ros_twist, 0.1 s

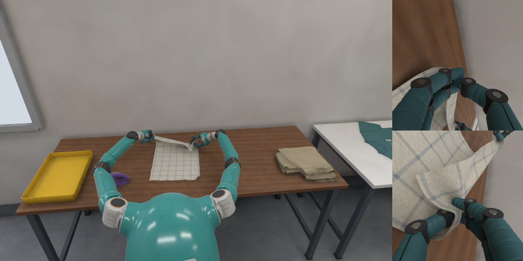R 795 -169 867, 42 76 -51, 47 30 83, 0, tips 0 -5 145, 12 0 146, -12 1 147. L 840 112 913, 75 -43 -50, 43 -25 87, 0, tips 0 1 143, 12 2 144, -12 0 146. Base. Camera -694 -25 1877, 85 -10 -52, -11 -99 0

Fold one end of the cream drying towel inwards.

right_twist: {linear: {x: -0.049, y: 0.003, z: 0.002}, angular: {x: 0.00, y: 0.00, z: 0.00}}
right_gripper: {position: 0.000}
right_thumb: {thumb_x: 0.000, thumb_y: 0.000, thumb_z: 0.000}
right_index: {index_x: 0.000, index_y: 0.000, index_z: 0.000}
right_middle: {middle_x: 0.000, middle_y: 0.000, middle_z: 0.000}
left_twist: {linear: {x: -0.091, y: 0.001, z: 0.018}, angular: {x: 0.01, y: -0.02, z: -0.06}}
left_gripper: {position: 0.000}
left_thumb: {thumb_x: 0.000, thumb_y: 0.000, thumb_z: 0.000}
left_index: {index_x: 0.000, index_y: 0.000, index_z: 0.000}
left_middle: {middle_x: 0.000, middle_y: 0.000, middle_z: 0.000}
cmd_vel: {linear: {x: 0.000, y: 0.000}, angular: {z: 0.00}}
